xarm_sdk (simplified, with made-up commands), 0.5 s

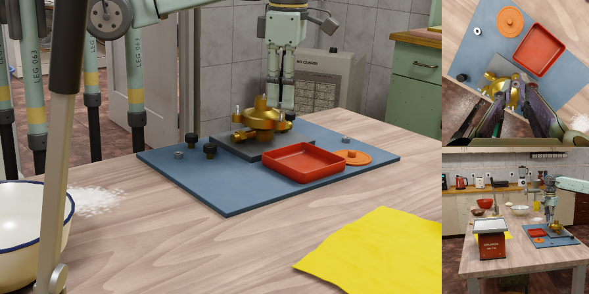R 722 50 112, 0 0 -100, 50 -87 0, 14. Camera 1341 -631 371, -70 61 -36, 65 76 2
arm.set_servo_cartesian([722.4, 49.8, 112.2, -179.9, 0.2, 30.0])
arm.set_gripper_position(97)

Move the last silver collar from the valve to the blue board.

arm.set_servo_cartesian([713.0, 9.1, 125.5, -179.9, 0.2, 18.3])
arm.set_gripper_position(67)
